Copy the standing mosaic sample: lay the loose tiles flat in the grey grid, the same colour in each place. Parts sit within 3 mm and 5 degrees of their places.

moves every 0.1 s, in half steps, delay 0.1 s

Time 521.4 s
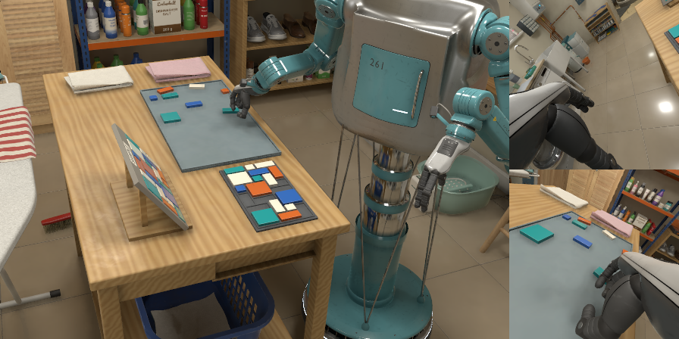C533 R492723680471595488464501593019t517523606i517571607m506544574e565682714 L610694529501600502562497578096t515512623i521394624m504394625e678689565

R479512585502532500500e504498501
R485514562502524500500e502502500
R489514543502518502500e500502498
R494510521
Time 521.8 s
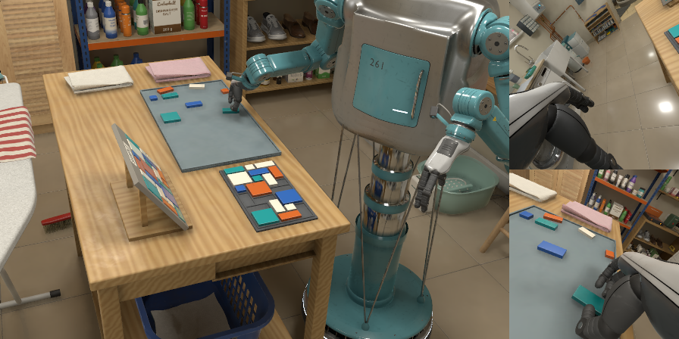C533 R488725696470595495484501599019t517523606i517571607m506544574e567681715 L610694529502600502562497578096t515512623i521394624m504394625e678689565

hold
hold
hold
R499516496
R501530496t500503500i500498500
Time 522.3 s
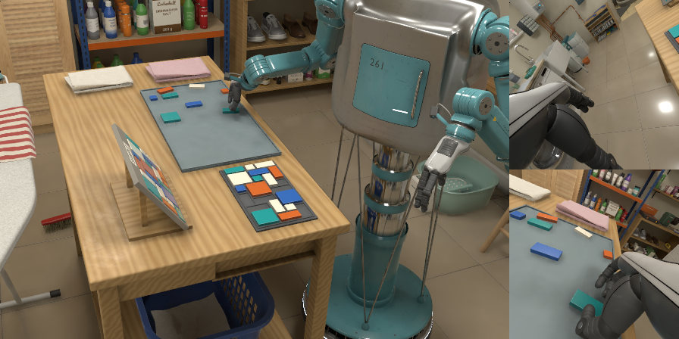C533 R487726698469595496487500599019t517523606i517571607m506544574e567681715 L610694529502600502562497578096t515512623i521394624m504394625e678689565

R501524496t501505500i501495500
R500510498
R500502500i501495500
Ri500495500
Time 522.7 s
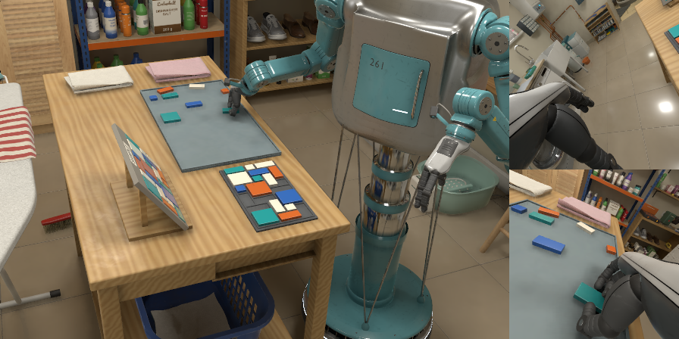C533 R487731697469595496487500599013t517527606i518567607m506544574e567683713 L610694529502600502562497578096t515512623i521394624m504394625e678689565

Ri500495500
Rt500499499i500499499
Rt500502498i501498498m500500498
R500498500t500505498i501496498m500500497
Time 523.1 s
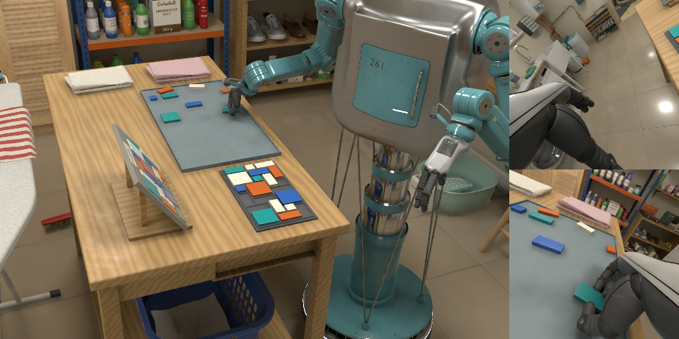C533 R487731698469595496487500599012t517527606i518564607m506544574e567683713 L610694529501600502562497578096t515512623i521394624m504394625e678689565

R500486500m500500497
R499472496t500506498i500493498m500500497
R498470480500494500500i501493497m500500497
R497476460500486500500m500500497e482500501
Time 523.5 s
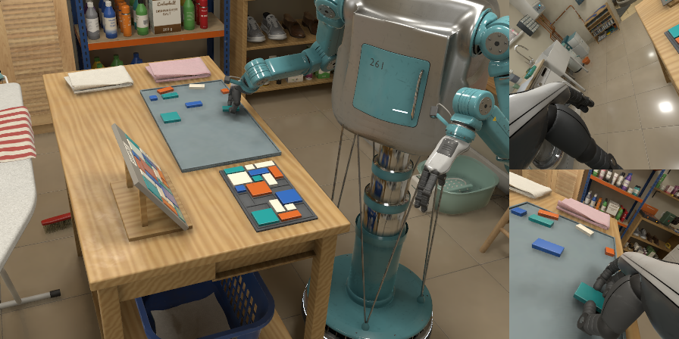C533 R487728697469595496487500599011t517528606i518564608m506544570e567682714 L610694529502600502562497578096t515512623i521394624m504394625e678689565

R497482429500478500500m500500497e473504497
R497484405500470500500
R500486386500462500500m500500497
R504490377500458498500
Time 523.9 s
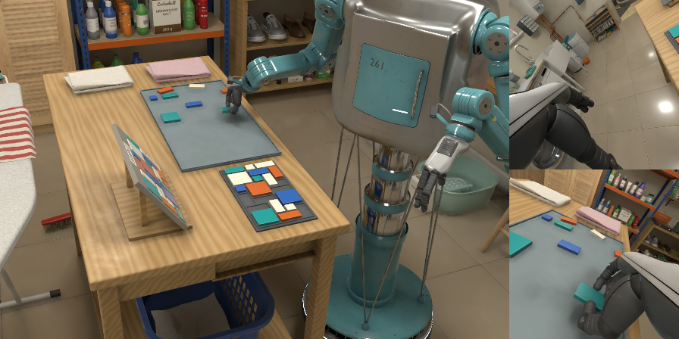C533 R487723683470595492472500596010t517529606i518564608m506544567e562683712 L610694529502600502562497578096t515512623i521394624m504394625e678689565

R509490372500456498500e455518467
R513492372500456500500i501492497m500501498e455516466
R517494373498456500500e460518461
R522496376498454498500e465518454
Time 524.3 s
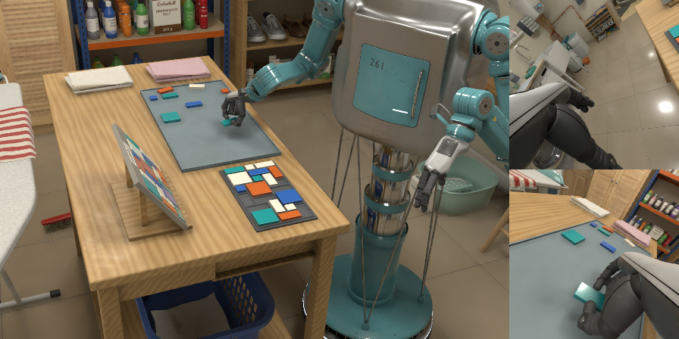C533 R489721657474595484444499583011t517529607i518564608m506544564e553687705 L610694529502600502562497578096t515512623i521394624m504394625e678689565

R528498377498454498500e469518451
R534498376498454500500e472518446
R538500377498454500500e477516443
R543500380500454498500e481514440
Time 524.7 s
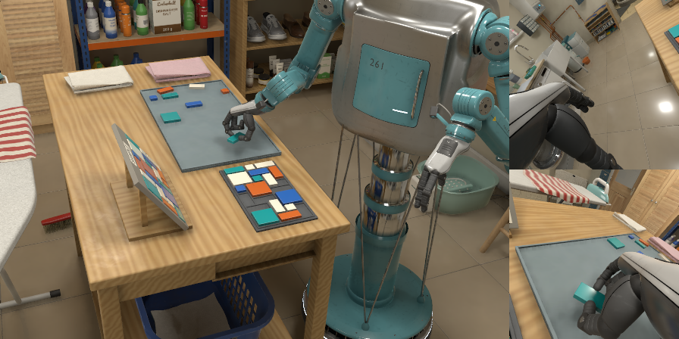C533 R495721630481595476420499560011t518529607i518564608m506545563e546692695 L610694529502600502562497578096t515512623i521394624m504394625e678689565

R550502383500454498500e487512439
R554504382498454498500e491512439
R558504386498454498500e493510440
R563504389498454498500e497508440
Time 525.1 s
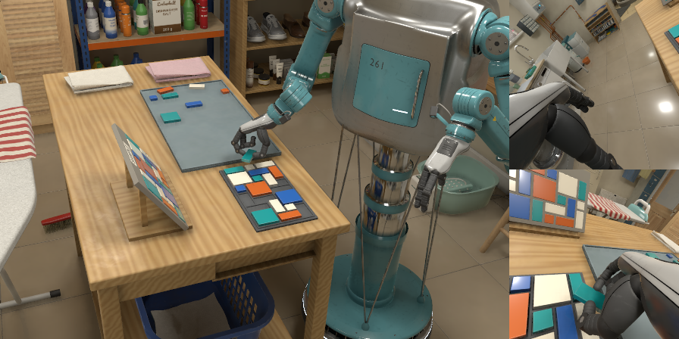C533 R505721605490595471405499530011t518529607i518564608m506545563e543694681 L610694529502600502562497578096t515512623i521394624m504394625e678689565

R570506392498456498500e501506439
R574508393500456498500e503502436
R579510396500456498500e507500436
R579512400498456498500e495496438
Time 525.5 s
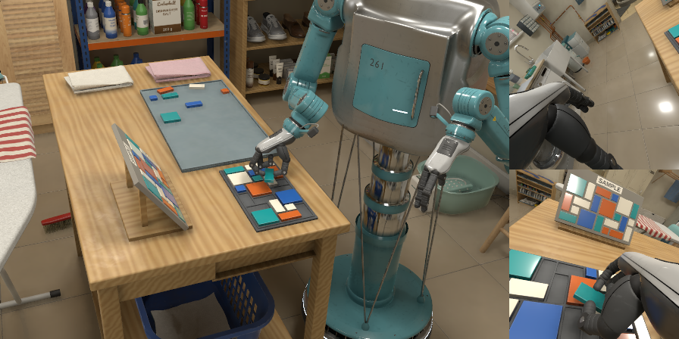C533 R520722582500595470400500498011t518529607i518564608m506545563e542696668 L610693529502600502562497578096t515512623i521394624m504394625e678689565

R576514413498462498500e486492444
R564514427498468498500e491492451
R549516446500476498500e504494465
R534516465500484498500e508498478
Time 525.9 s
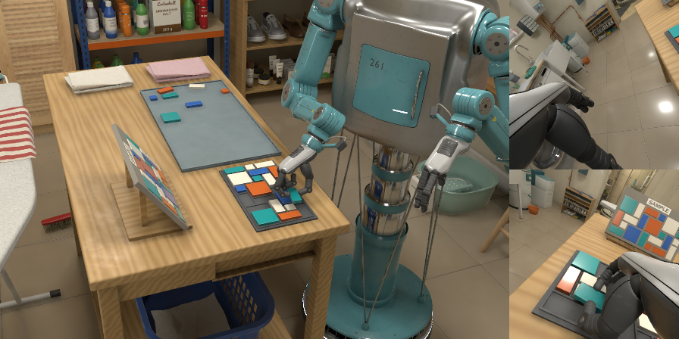C533 R535725563508595471404499471011t518529607i518564608m506545563e541694655 L609694529502600502562497578096t515512623i521394624m504394625e678689565

R519510482
hold
R502500500498498498500
R500500500
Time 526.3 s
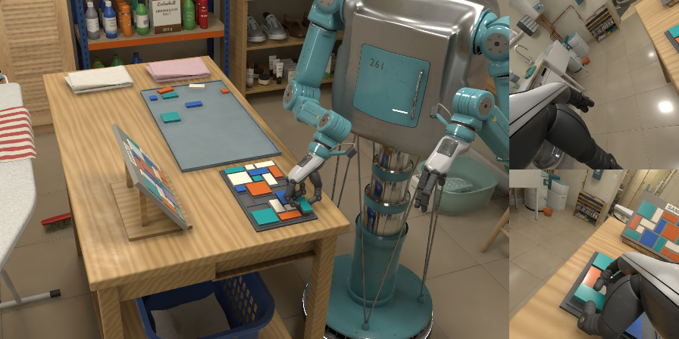C533 R540727559511595472407500464011t518529607i518564608m506545563e542694652 L610694529502600502562497578096t515512623i521394624m504394625e678689565

hold
hold
R500504500496500501500
R498508502494500499500
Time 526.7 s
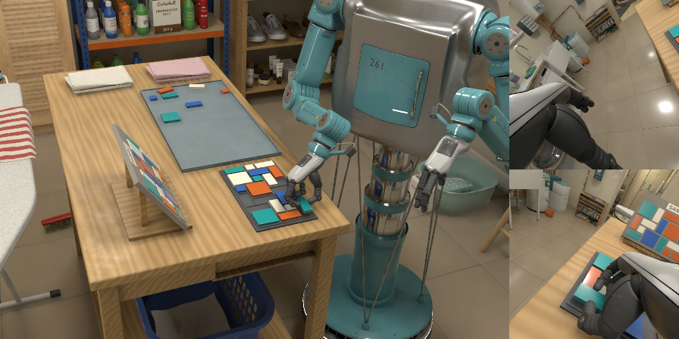C533 R540727558511595471407500463011t518529607i518564608m506545563e542694653 L610694529502600502562497578096t515512623i521394624m504394625e678689565

R498508502
R500508500498500500500t500504498i501494497
R500508500t500501499i500498499
R500506500t500499500i500501500
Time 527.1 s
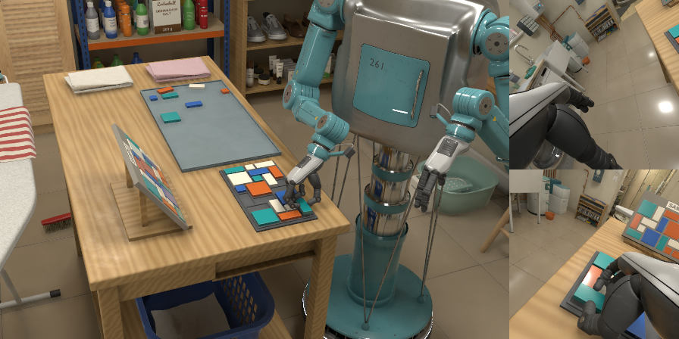C533 R540729559511594468407499463011t518529607i518564608m506545563e542694654 L610694529502600502562497578096t515512623i521394624m504394625e678689565

Rt500498500
Rt500497500i500502500
Rt500498500i500503500m500499502
Rm500499506
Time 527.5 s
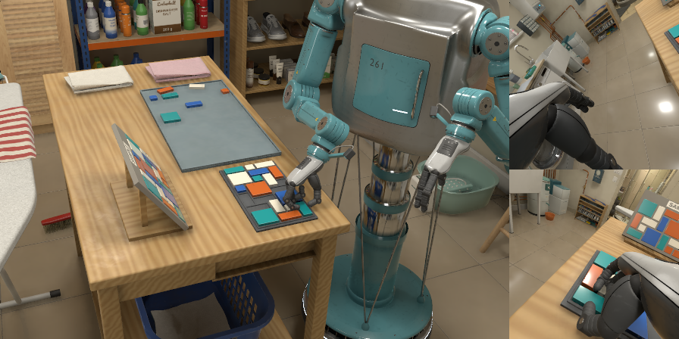C533 R540729558511594468407499463013t518527607i517565608m506545563e542694655 L610694529502600502562497578096t515512623i521394624m504394625e678689565

R500490500
R500478502t499498500i499503500m500500506
R493478507500508500500t499497500i499503500m500500506
R481484516502520500500
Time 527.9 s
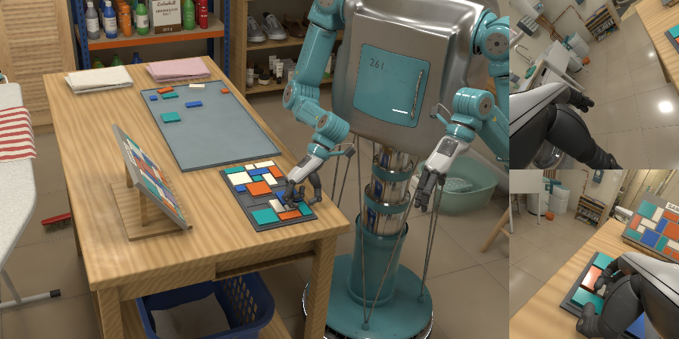C533 R540727559511594468407499463016t517525607i517568608m506544569e542694654 L610694529502600502562497578096t515512623i521394624m504394625e678689565

R467488530502532500500
R453490543500542500500m500500501e506504513
R436492561500548500500e500502522
R422492573502550500500e497502529
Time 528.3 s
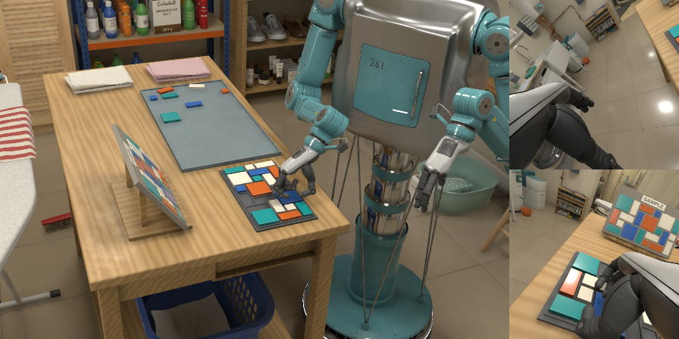C533 R533724565505594467401499484019t517523607i517570608m506544574e544695656 L610694529501600502562497578096t515512623i521394624m504394625e678689565

R415492581502548500500e492502536
R414494585502544500500e485500541
R413494589502538500500e480498548
R413494591502534500500e479494551
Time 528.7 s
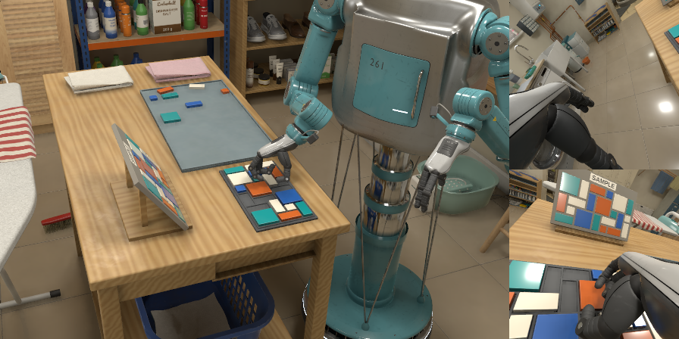C533 R515723581494594468402500518019t517523607i517570608m506544574e542695663 L610694529501600502562497578096t515512623i521394624m504394625e678689565

R415496593502530500500e479492555
R417496592502528500500e480488557
R418496594502526502500e478486559
R420496596500524502500e481484560
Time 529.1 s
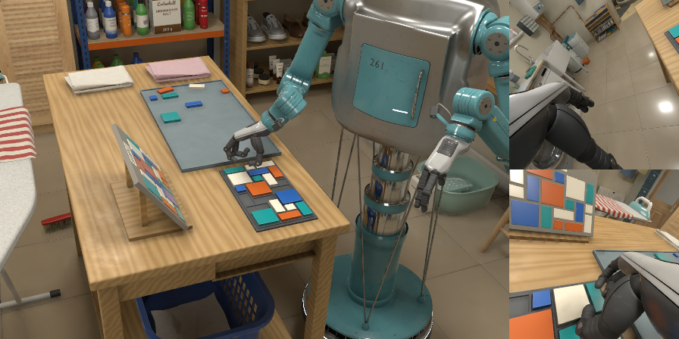C533 R497722601488595470408501540019t517523607i517570608m506544574e538694675 L610694529501600502562497578096t515512623i521394624m504394625e678689565

R422498598500522500500e483480564
R423498600502520500500e485476564
R425498601502518502500e487474563
R427500603502518502500e491472563
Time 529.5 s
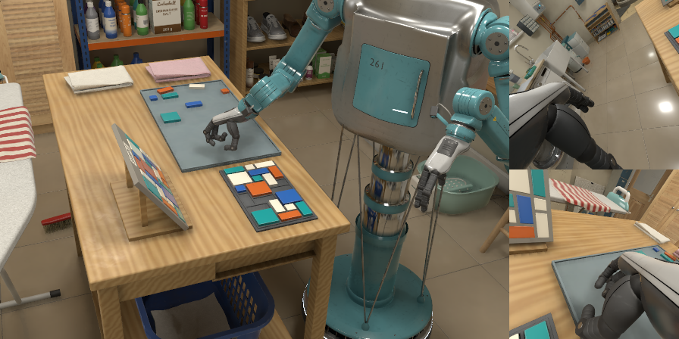C533 R480721622483595473416501554019t517523607i517570608m506544574e534689689 L610693529501600502562497578096t515512623i521394624m504394625e678689565

R430500604500516500500e493470560
R432498606500514500500e497470560
R434500608502514500500e500470555
R437500609502514502500e501468551
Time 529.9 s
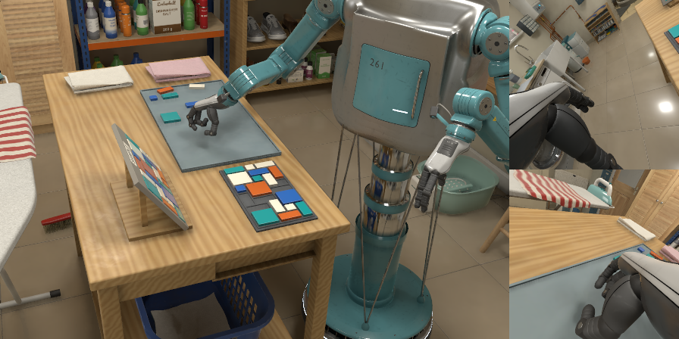C533 R465721644480595475423501564019t517523607i517570608m506544574e532683702 L610694529501600502562497578096t515512623i521394624m504394625e678689565

R439500611500512502500
R443502612500512500500
R444502614502510500500
R446502614502510500500e502470534
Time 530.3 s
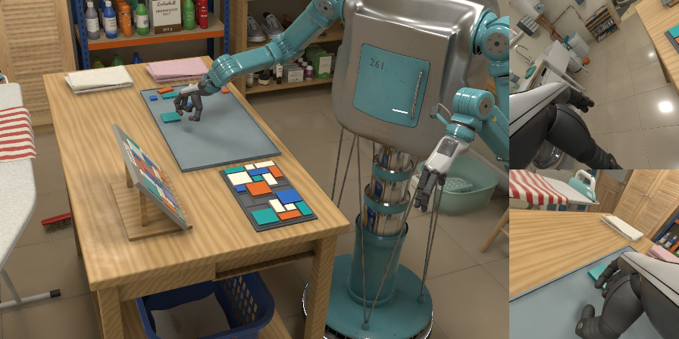C533 R452721667478595477429501571019t517523607i517570608m506544574e533677712 L610694529501600502562497578096t515512623i521394624m504394625e678689565

R450502615500508502500e500470533
R452504617500508502500e499472529
R455506618502508502500e496476521
R457504620502508500500e493476516
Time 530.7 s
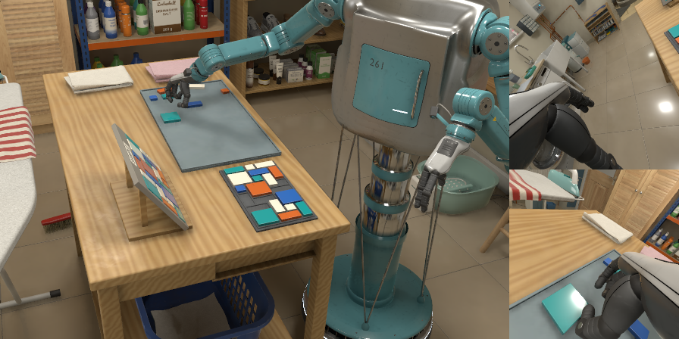C533 R441722692477595479433501575019t517523607i517570608m506544574e533671718 L610694529501600502562497578096t515512623i521394624m504394625e678689565

R461508619500508500500e488476514
R465508618
R469510607502504502500
R476510592502504502500
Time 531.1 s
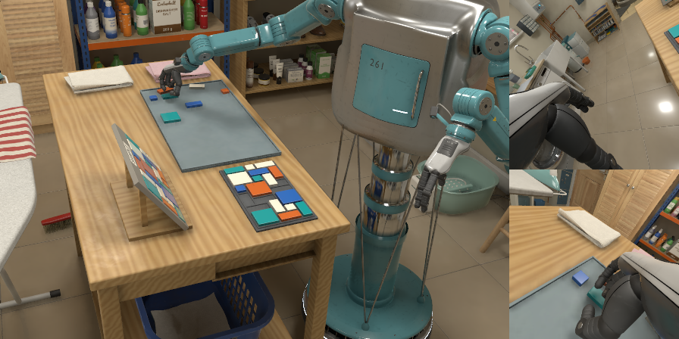C533 R432723717476595480437501578019t517523607i517570608m506544574e530665722 L610694529501600502562497578096t515512623i521394624m504394625e678689565

R482512568
R490514547500502500500
R494510523
hold
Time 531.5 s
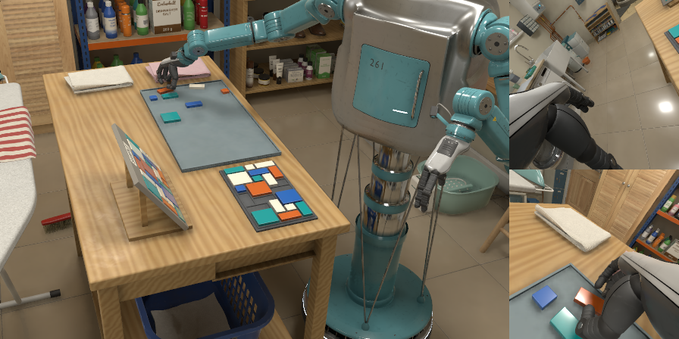C533 R428726733476595481438500579019t517523607i517570608m506544574e526663721 L610694529501600502562497578096t515512623i521394624m504394625e678689565

hold
hold
R500516498500502500500
R500530500t501503500i501497500
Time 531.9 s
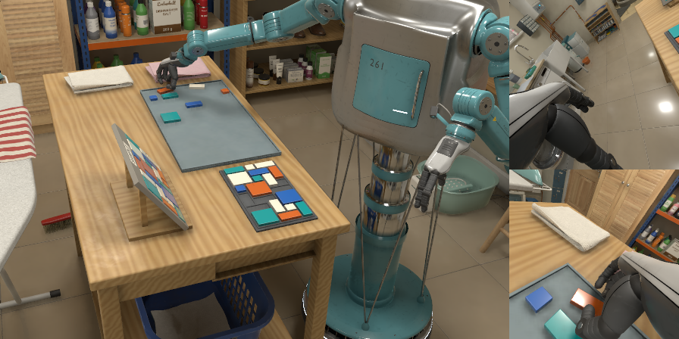C533 R428726734476595481439500579019t517523607i517570608m506544574e526663720 L610694529501600502562497578096t515512623i521394624m504394625e678689565

R500524500t501505500i501494500
R500512500
Ri500494500
Rt500503500i501494500
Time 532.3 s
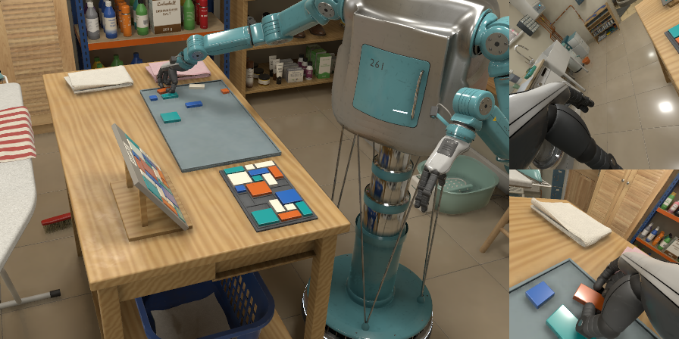C533 R428730733475595481439500579013t518526607i518565608m506544574e525664719 L610694529501600502562497578096t515512623i521394624m504394625e678689565

Ri501494500
Rt499500499i500498499
Rt499503498i500497497m500500499
R502502500t500505497i501495496m500500497
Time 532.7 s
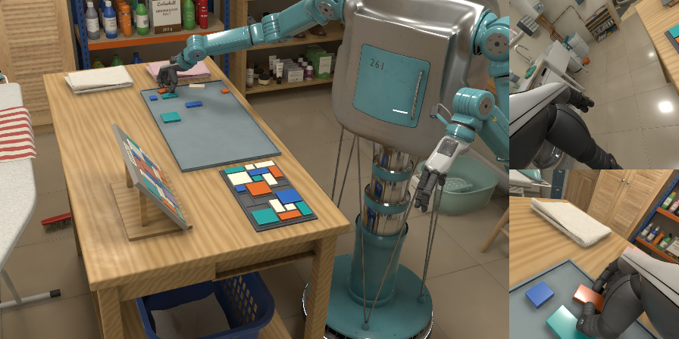C533 R428730734475595481439500580011t518526607i518562609m506544574e525664719 L610694529501600502562497578096t515512623i521394624m504394625e678689565

R502488500t500506498i501493497
R502474498m500500497
R505470481t499502498i501494497m500500497
R513476459502498500500t499501498i501496498m500500497e519496515
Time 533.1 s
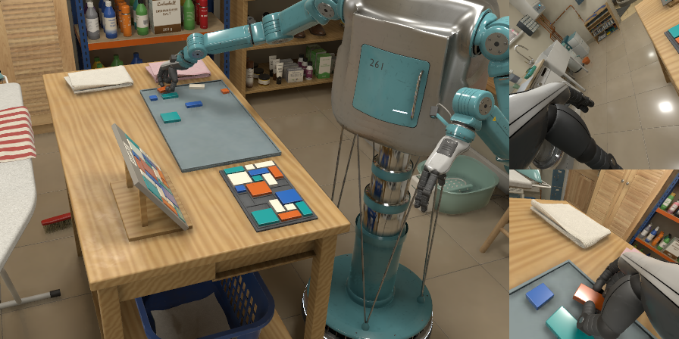C533 R428728733476595481439500580011t518528607i518563609m506544571e526664720 L609694529502600502562497578096t515512623i521394624m504394625e678689564

R524482431500496500500m500500497
R532486407500494500500m500500497
R539488389500492500500
R542490376500490500500t500502499i501495498m500501498e523520494
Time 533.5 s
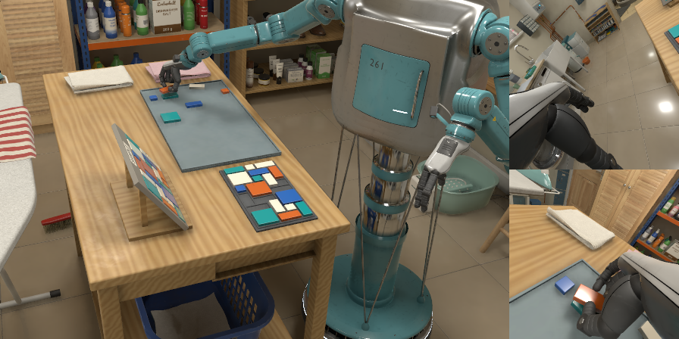C533 R432723720476595481438500578011t517527606i518563608m506544567e531665722 L610694529502600502562497578096t515512623i521394624m504394625e678689564

R546492372500488500500t500503498i501494497m500501498e515520491
R546494374498488498500t500504498m500501498e507522484
R548496375498488498500i501493497m500500498e502524479
R548494373500486498500t500505497e495524474
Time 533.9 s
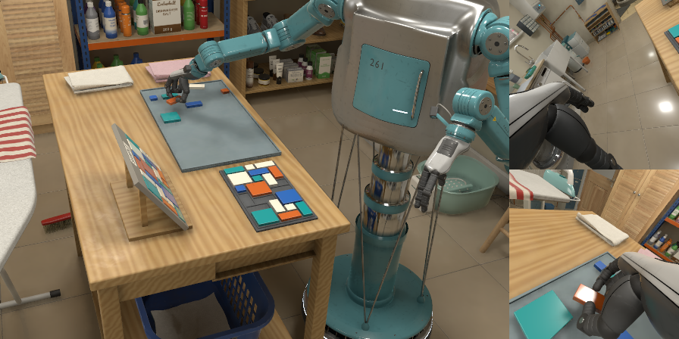C533 R443721691477595479431500573011t518528607i518563608m506545564e535671719 L610694529502600502562497578096t515512623i521394624m504394625e678689565

R550498375500486498500i501492496m500500499e491524471
R552498375498486498500t500504497e490526465
R553498377498484500500e487526460
R553500377500482500500i501493497e485528454
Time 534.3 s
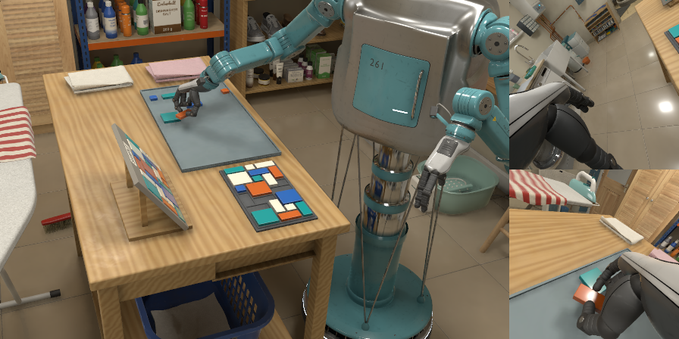C533 R453721667479595477425500566011t518528607i518563609m506545563e534675714 L610694529502600502562497578096t515512623i521394624m504394625e678689565

R553500378500480498500t499503498i501494497e484530448
R555500378500478498500t499501499i501496498e486530444
R557502380500476498500t499500499m500500501e489530441
R557504380500474500500t499501498m500500502e492528436
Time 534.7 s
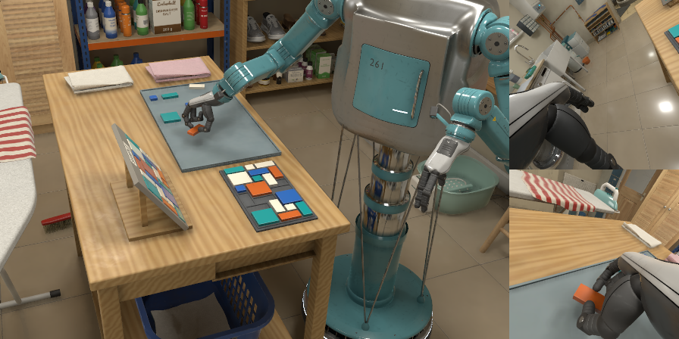C533 R464721641483595475417499555011t518528607i518563609m506545563e531682703 L610694529502600502562497578096t515512623i521394624m504394625e678689565

R557504380498472500500e494526434
R560504381498470498500e496524432
R560504383500468498500i501495498e498520433
R560506383500464500500t500503499m500500499e500516433
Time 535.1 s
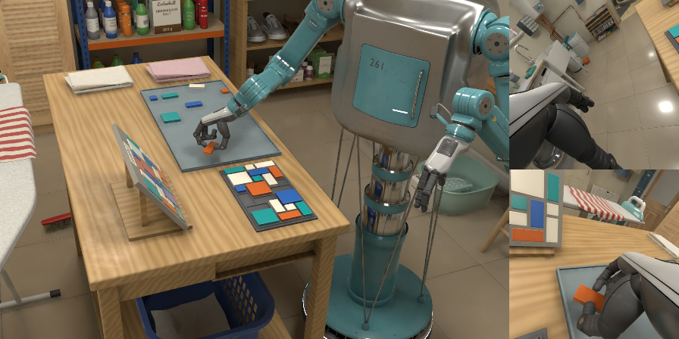C533 R477721616488595472407500538012t518527607i518563608m506545565e529687689 L610694529502600502562497578096t515512623i521394624m504394625e678689565

R560506383498460500500t500504498i501494497e499512437
R560508385498456498500e497508442
R559510392498450498500t500505497i501493497m500500499e495502448
R557512398500446498500e490498455
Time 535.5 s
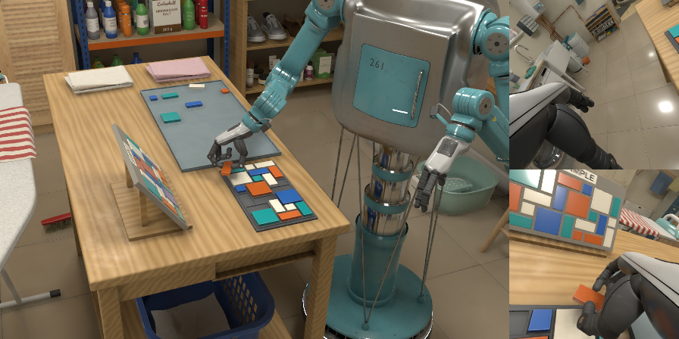C533 R490723591497595470401500510011t518528607i518563608m506545564e529690675 L610694529502600502562497578096t515512623i521394624m504394625e678689565

R546512416500450500500e488494466
R535510437498456500500e485492476
R525512457498466498500
R515514473498476498500
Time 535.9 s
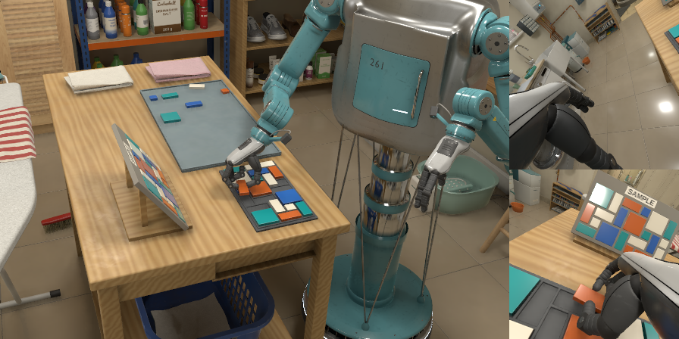C533 R501725573507595471403499475011t518528607i518563608m506545563e527689666 L610694529502600502562497578096t515512623i521394624m504394625e678689565

R506510487500488498500
Rt500503498i501493497
Rt499501498i500495498
R500500502498500500500i500496498m500500501
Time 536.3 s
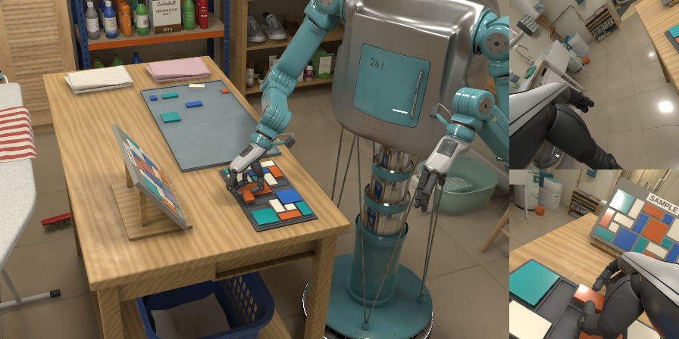C533 R503727569511595472407500464011t518528607i518563609m506545563e525689665 L610694529502600502562497578096t515512623i521394624m504394625e678689565

Rm500500502
Rt500501499
R500502500498500500500
R500504500492500499500
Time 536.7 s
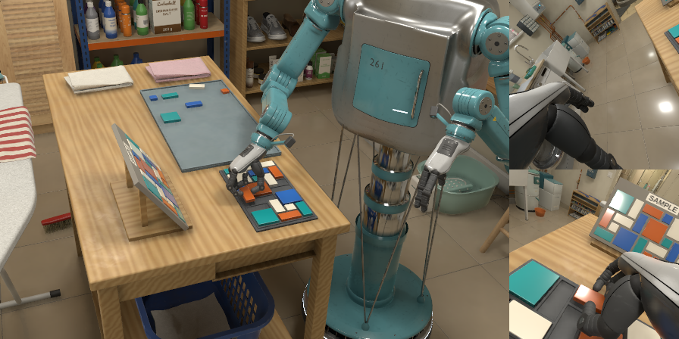C533 R503727569511595471407500464011t518527607i518563608m506545565e526689666 L610694529501600502562497578096t515512623i521394624m504394625e678689565

R500504500488500500500
R500504500486500501500
R500506500490500502500
R500506500
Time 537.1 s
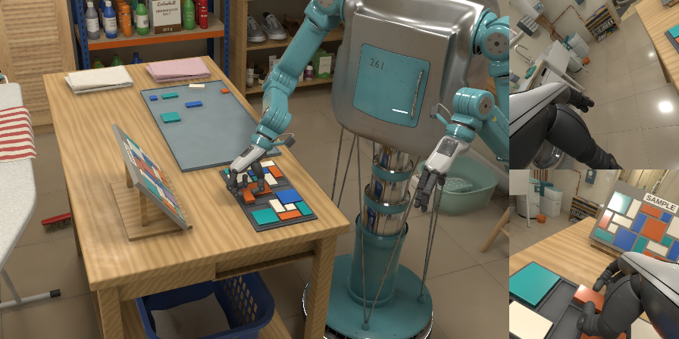C533 R503728569511593464407497464012t518527607i518563608m506545565e527689668 L610694529501600502562497578096t515512623i521394624m504394625e678689565

R500506500t500501499i500498499
R500506500t500500499i500499500
Rt500499500i500501500
Rt500498500i500502500
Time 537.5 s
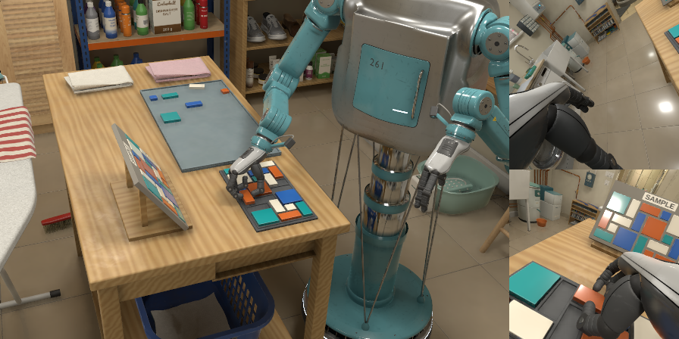C533 R503729569510592462407496464012t518527606i518563608m506545565e527690669 L610694529502600502562497578096t515512623i521394624m504394625e678689565

Rt500497501i500503500
Rt499500500i500503500m500499504
R500494500m500499506
R500482500i500501499m500499507
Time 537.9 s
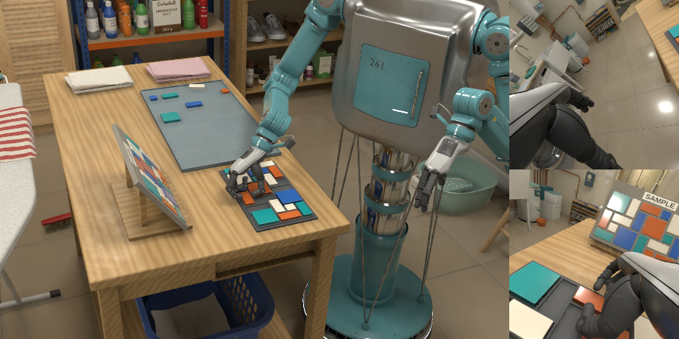C533 R503729569510592462407496464015t518525607i518566608m506544566e528690669 L610694529502600502562497578096t515512623i521394624m504394625e678689565

R496476509500502500500t499497500i499504499
R486478525500508500500t500497500m500500503
R476484549500516498500t500497500
R464484572500524498500
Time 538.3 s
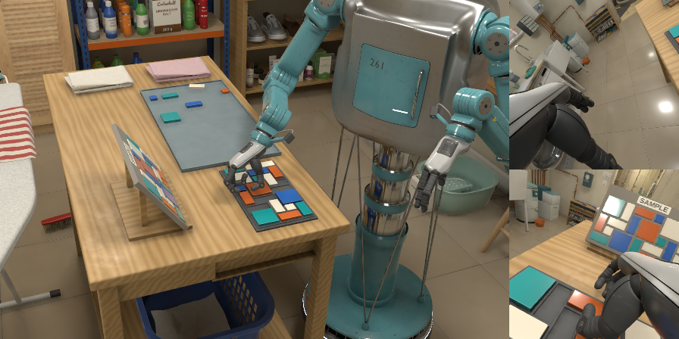C533 R502725571509592462406496466018t517524607i517570607m506543573e527689671 L610694529501600502562497578096t515512623i521394624m504394625e678689565

R456488591502532498500e497490562
R450490603504536499500e498486567
R449492609504538499500e502484569
R450494613502538498500
